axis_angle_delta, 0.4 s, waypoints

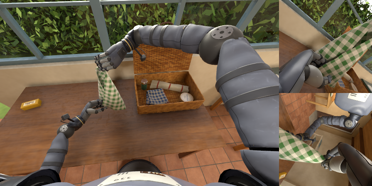R 521 176 458, 6 90 -42, -100 6 0, 0, tips 16 49 124, 23 57 127, 4 45 125, -12 47 122, -28 49 109. L 459 211 218, 31 -94 -17, -95 -31 0, 24, tips 15 -27 125, 21 -66 126, 4 -66 126, -12 -67 122, -28 -69 109. Base. Head 0 52. Camera 125 0 765, 62 0 -79, 0 -100 0

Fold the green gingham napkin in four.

right position: 0.0 0.0 0.0; thumb: 0.1 2.0 -0.8; index: -0.3 -1.7 -0.6; middle: 0.1 -0.5 -0.3; little: 0.0 0.0 0.0
left position: -0.1 0.8 -1.0; gripper: 2.4; thumb: 0.0 0.0 -0.1; index: 0.0 0.1 -0.1; middle: 0.0 0.0 0.0; ring: 0.0 0.0 0.0; little: 0.0 0.0 0.0
base: 0.0 0.0 0.0
